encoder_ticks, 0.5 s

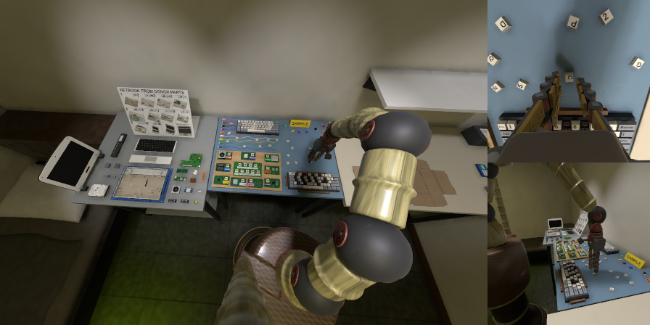R joints -5 28 38 78 1 37 -21, 637 60 48, -1 0 -100, 44 -90 -1, 26. Torso joints 249. Base. Camera 36 221 919, 40 21 -90, 46 -89 0
1986,2361,2475,2934,2055,2469,1807,26,249,0,0,2048

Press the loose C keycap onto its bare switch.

1986,2367,2478,2931,2056,2460,1805,26,249,0,0,2048
